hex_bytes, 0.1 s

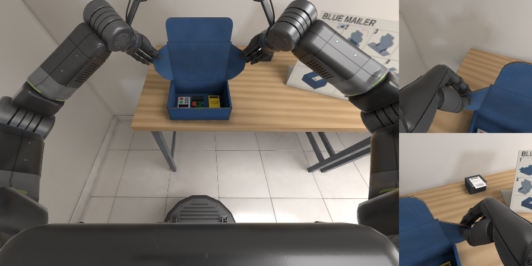R 161 293 523, -49 80 35, 62 3 79, 0, tips 16 41 123, 20 53 124, 5 57 125, -13 56 122, -27 53 110. L -158 293 522, 49 80 35, 61 -3 -79, 0, tips 14 -38 125, 21 -50 125, 4 -53 125, -14 -54 123, -27 -49 109. Base. Head 0 55. Camera 1356, 0 85 53, 100 0 0

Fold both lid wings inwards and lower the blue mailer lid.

7F67A880079F7FA879FFF8008008008008008008008008008008008008008008007FA8537F48677FE783FFF800800800800800800800800800800800800800800800800800800800800
